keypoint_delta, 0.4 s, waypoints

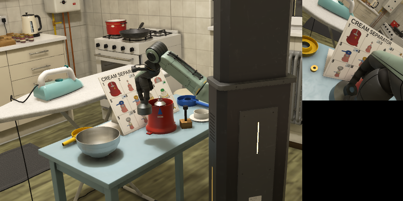R -58 527 1584, 0 100 0, -39 0 92, 14, tips 20 33 148, 21 78 150, 8 53 77, -13 50 68. Base. Camera 723, -2 32 95, 100 5 0

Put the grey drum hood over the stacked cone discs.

R530453554499501517501500487t501511497i502489497m500501499r500500500 B500500500
